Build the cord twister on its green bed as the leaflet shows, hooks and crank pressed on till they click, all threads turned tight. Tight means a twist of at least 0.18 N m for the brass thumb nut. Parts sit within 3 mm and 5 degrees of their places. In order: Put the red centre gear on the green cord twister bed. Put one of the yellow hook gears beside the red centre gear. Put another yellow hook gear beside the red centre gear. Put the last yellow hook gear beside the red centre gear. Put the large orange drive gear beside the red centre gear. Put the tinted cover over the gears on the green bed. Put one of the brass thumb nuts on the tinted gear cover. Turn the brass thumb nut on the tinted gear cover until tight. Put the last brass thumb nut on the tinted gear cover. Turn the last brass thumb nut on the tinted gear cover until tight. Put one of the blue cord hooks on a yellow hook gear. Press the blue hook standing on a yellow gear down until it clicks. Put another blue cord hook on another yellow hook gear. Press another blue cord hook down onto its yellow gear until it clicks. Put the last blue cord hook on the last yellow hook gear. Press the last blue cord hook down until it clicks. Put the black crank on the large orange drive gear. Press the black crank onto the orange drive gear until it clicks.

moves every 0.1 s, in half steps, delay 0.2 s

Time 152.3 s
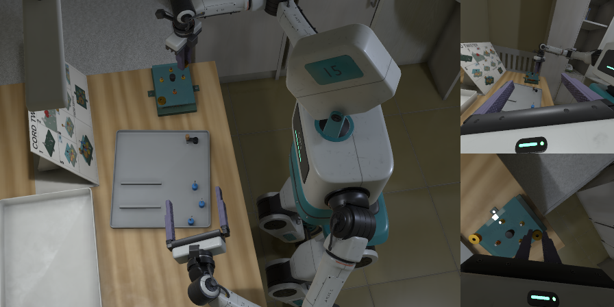C560 R486943589500600500559500581025e558881608 L498891443488510599593467515128e571918359

hold
hold
R502490499
R502472496e501488502
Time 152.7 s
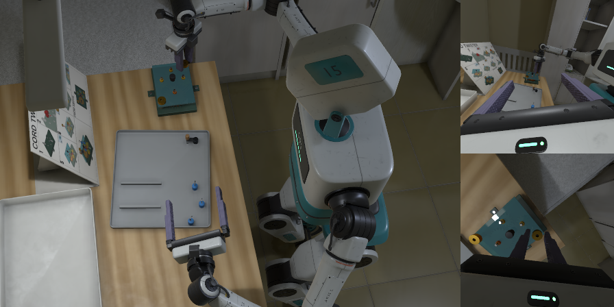C560 R486943589500600500559500581038e558880608 L498891443488510599593467515128e571918359

R503462479502492503500
R507466448504482507500
R509476425505474508500
R512484411505470508500
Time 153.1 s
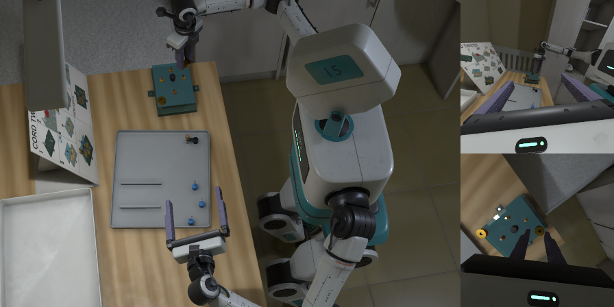C560 R486937586498600501556500583038e558879608 L498891443488510599593467515128e571918359

R513490406505468511496
R514494403503468512500
R513498401502468511500
R513500401502468511500
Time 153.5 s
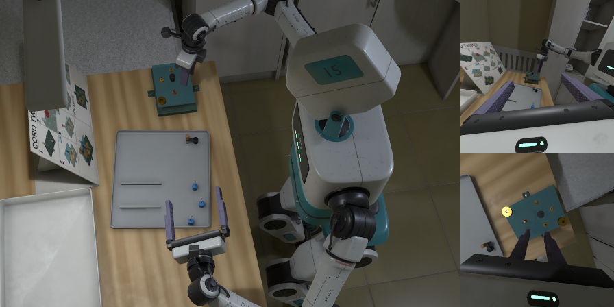C560 R489934566489599504535500594037e556879608 L498891443488510599593467515128e571918359

R513500401502468511500
R513500401500468512500
R513500401499466513500e458512472
R513500401499466513500e455512467
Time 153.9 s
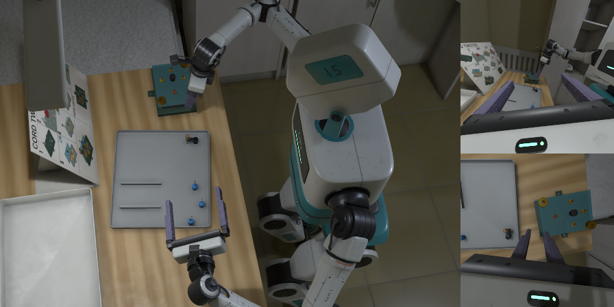C560 R492933544479598503511499599034e548883603 L498891443488510599593467515128e571918359

R515498400499468513500e451516460
R514500399498468511500
R514500399496468512500
R515502398496468512500
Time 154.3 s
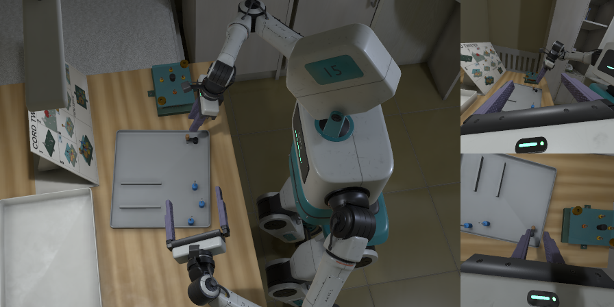C560 R495933522470595496486499599034e538886596 L498891443488510599593467515128e571918359

R516502399496468512500
R516504399493468512500
R514508403493468512500
R513512413494472509500
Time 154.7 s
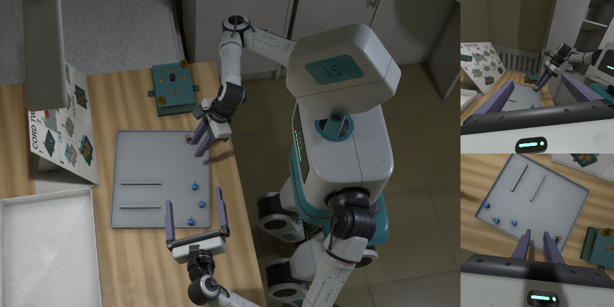C560 R498934499463592485462499592034e527891583 L498891443488510599593467515128e571918359

R510518434494478506500
R506522461496486505500
R504518483498492504500
R501508494
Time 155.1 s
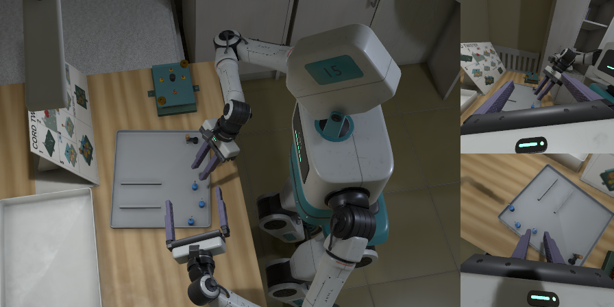C560 R500937482462589475445500583034e521895572 L498891443488510599593467515128e571918359

hold
hold
hold
R492512495
R485524491
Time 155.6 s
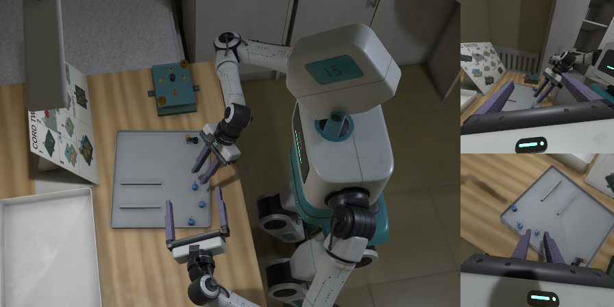C560 R500939481461588473443500582034e521897572 L498891443488510599593467515128e571918359

R481534489e501508497
R482538490
R488536493
R496532498
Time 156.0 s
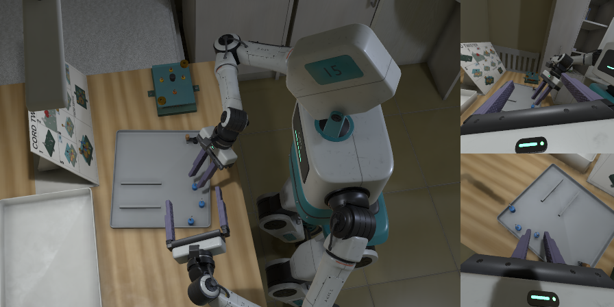C560 R498943479461588473443500582034e521899571 L498891443488510599593467515128e571918359

R498524501
R498518501
hold
hold
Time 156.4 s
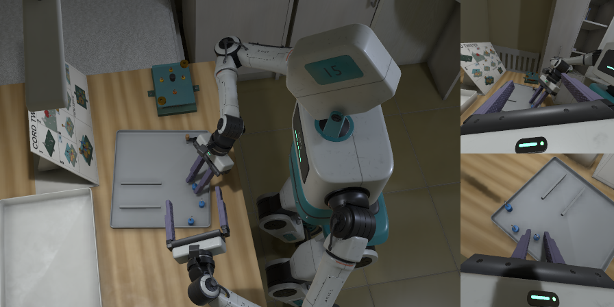C560 R496950478461588473443500582034e523902571 L498891443488510599593467515128e571918359

hold
R500500500500500500466
hold
hold
hold
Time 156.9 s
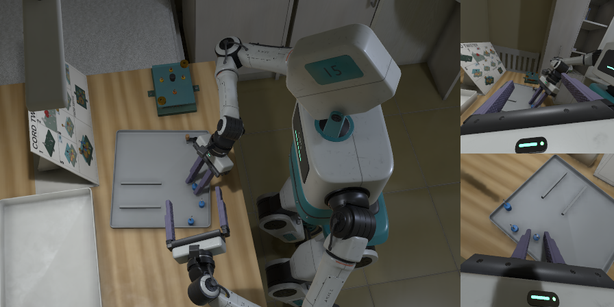C560 R496952478461588473443500582034e523902571 L498891443488510599593467515128e571918359

hold
hold
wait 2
R499480503
R498458508500502500500
